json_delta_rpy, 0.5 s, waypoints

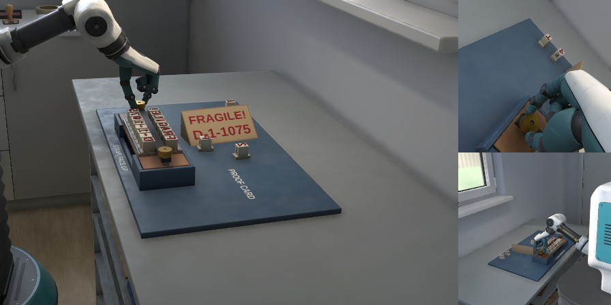R 525 -265 86, 0 1 -100, 92 39 0, 8, tips 7 31 124, 21 63 125, 7 44 69, -10 42 62, -22 41 56. Base. Camera 473 -1571 548, 18 89 -41, 98 -18 5

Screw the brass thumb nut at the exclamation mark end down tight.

{"arm": {"position": {"x": -0.2, "y": -0.4, "z": -0.2}, "rotation": {"roll": -0.1, "pitch": 0.0, "yaw": -0.1}, "grip": 0.15, "thumb": {"thumb_x": 7.3, "thumb_y": -4.9, "thumb_z": 0.1}, "index": {"index_x": -6.3, "index_y": 5.3, "index_z": -0.1}, "middle": {"middle_x": 0.0, "middle_y": 0.0, "middle_z": -0.8}, "ring": {"ring_x": 0.0, "ring_y": 0.0, "ring_z": 0.1}, "little": {"little_x": 0.3, "little_y": 0.0, "little_z": 0.0}}, "base": {"forward": 0.1, "left": -0.1, "turn_left": 0.0}}
